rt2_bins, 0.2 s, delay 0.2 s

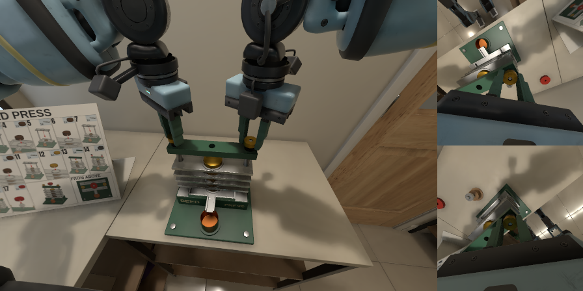R 446 -41 248, 0 0 -100, -51 -86 0, 27. L 447 130 247, 0 0 -100, 66 76 0, 27. Base. Head 5 42. Camera 200 7 450, 74 7 -67, 9 -100 0

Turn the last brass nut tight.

0 128 128 128 128 128 125 211 128 128 128 128 128 127 211 128 128 128 128 128
